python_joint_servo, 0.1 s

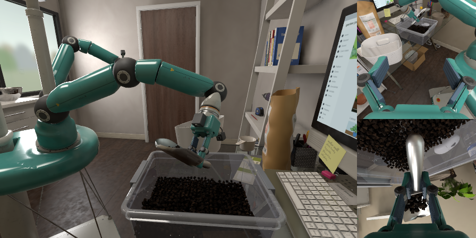R joints 37 49 50 -53 94 141, 365 -653 182, -61 -30 -73, 25 -95 18, 17. L joints 0 19 101 56 78 58, 445 38 408, -10 -96 -27, -99 13 -8, 96. Torso joints 535. Camera 73 -1009 427, 54 80 -26, 83 -56 -2
right.servo_j([0.653, 0.851, 0.867, -0.926, 1.646, 2.468])
right.gripper.move(0.017)
left.servo_j([-0.002, 0.336, 1.772, 0.970, 1.356, 1.020])
left.gripper.move(0.096)
torso.move(0.535)

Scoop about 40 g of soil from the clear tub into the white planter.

right.servo_j([0.653, 0.850, 0.868, -0.927, 1.647, 2.468])
right.gripper.move(0.000)
